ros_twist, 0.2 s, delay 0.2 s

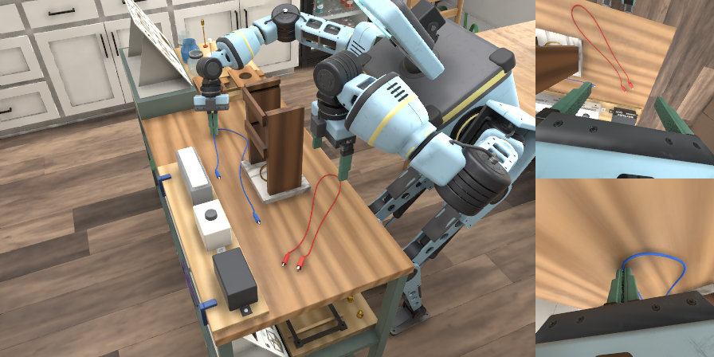R 603 -389 20, 13 37 -92, -94 35 1, 2. L 481 170 281, 0 0 -100, 0 100 0, 110. Base. Camera 880 822 906, -27 -69 -67, -93 38 -2

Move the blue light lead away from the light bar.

right_twist: {linear: {x: -0.005, y: -0.020, z: -0.005}, angular: {x: 0.00, y: 0.00, z: 0.00}}
right_gripper: {position: 0.000}
left_twist: {linear: {x: 0.000, y: 0.000, z: 0.000}, angular: {x: 0.00, y: 0.00, z: 0.00}}
left_gripper: {position: 0.110}
cmd_vel: {linear: {x: 0.000, y: 0.000}, angular: {z: 0.00}}
